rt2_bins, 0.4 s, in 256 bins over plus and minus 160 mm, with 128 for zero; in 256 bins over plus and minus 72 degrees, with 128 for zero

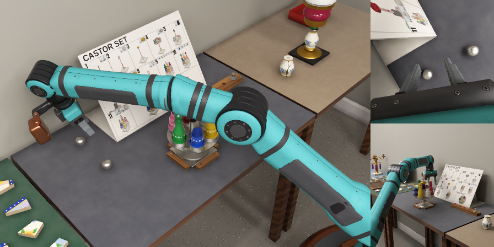R 722 670 88, 0 -38 -93, -100 -2 1, 51. Camera -358 830 1009, 68 -31 -66, -43 -90 -2

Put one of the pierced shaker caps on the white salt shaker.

0 141 145 111 128 128 135 136
